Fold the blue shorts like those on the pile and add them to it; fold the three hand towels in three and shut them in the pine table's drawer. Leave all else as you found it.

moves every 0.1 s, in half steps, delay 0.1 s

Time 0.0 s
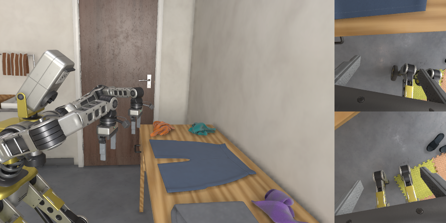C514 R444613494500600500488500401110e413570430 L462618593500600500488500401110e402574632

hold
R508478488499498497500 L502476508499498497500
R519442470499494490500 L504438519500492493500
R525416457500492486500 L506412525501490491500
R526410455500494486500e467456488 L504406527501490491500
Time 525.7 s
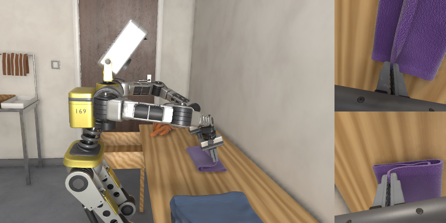C514 R570639544531595504406531487004e517566483 L561639606531595504406531487004e488566643

R513518501 L513518501
R507516500 L508514503
R506512502 L507512500
R506510502 L507512500
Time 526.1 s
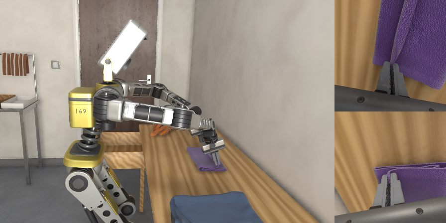C514 R572643544533594504406533487004e517568485 L564642606532595505406533487004e489568641

R504506500 L504508500
hold
hold
hold
R503502499 L504500500
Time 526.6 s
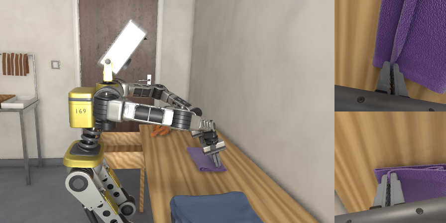C514 R573644544533594504406533487004e517569485 L564644606532594505406533487004e489569640

R506502502 L506500502
R508500503 L507500500
R506500502501500503518 L507500500498500499518
R504500500 L506500502
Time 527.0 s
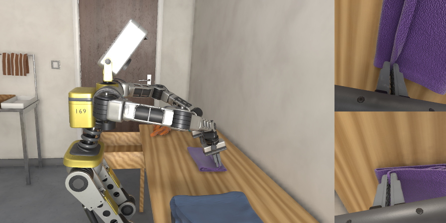C514 R574644544532594504406533487004e517569486 L566644606532594504406533487006e490569640

L504500500500500500500
R502500501
R502500501499500497510 L501500498500500500510
R506496502500500496500 L506496502500500496500
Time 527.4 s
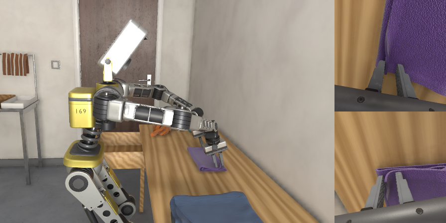C514 R575644544532595504406532487032e517569487 L566644606532594504406533487032e490569639

R513490501502500494500 L512490503500500493500
R516484501502500494500 L513484501502500494500
R513482501500500493500 L513482501502500494500
R511480502 L512480500500500496500
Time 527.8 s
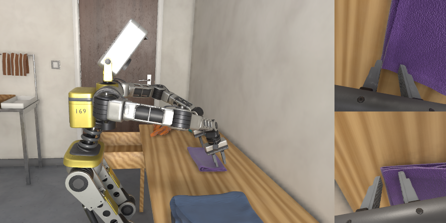C514 R577642545536593505408536488032e517568487 L569641606536593505408537487032e490568639

R509478501500500496508 L510478504499500497508
R504468500500500500500 L503470502500500500500
R497460498500500504500 L497460501500500504500
R494454498500500507500 L493454500498500506500
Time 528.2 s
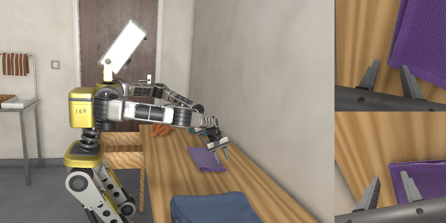C514 R579636545537593505408537487040e517565486 L570636607537593505408538487040e490565640

R492456497498498506514 L492456502498498506514
R492472497497486505500 L492472502496486507500e500478500
R493488500496472502500 L489490498491472506500
R490500501494466501500 L490498496490468505500
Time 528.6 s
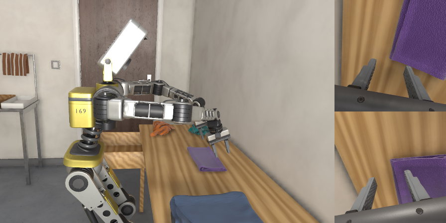C514 R577628545533594506408534480054e517561484 L568628607533594504408533480054e490561640

R490502501494466501500 L489500498490466505500
R490498501494466501500 L491498499490466505500
R490496501494466501500 L489498498488466507500
R490496501494466501500 L489498498488468507500
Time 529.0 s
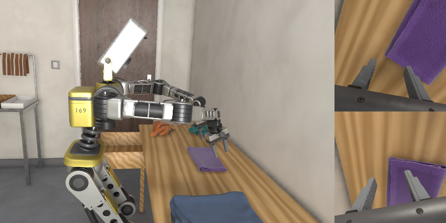C514 R575628545530595510416532456054e517561482 L566628606528596504415527455054e490562640

R490498501494466501500 L489498498490468505500
R490498501494466501500 L490498496490466505500
R490498501494466501500 L490498496490466505500
R490498501494466501500 L489498498490468505500
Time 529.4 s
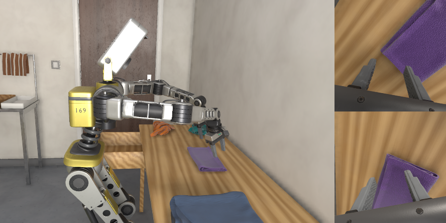C514 R573627545527595514430529435054e516561480 L564627606523597503428519433054e490562640

R490498501494466501500 L489500498488468504500
R490504501494466501500 L490504496488466504500e498496503
R488510500494466501500 L490508496488466507500
R488512500494466501500 L490510496488468507500
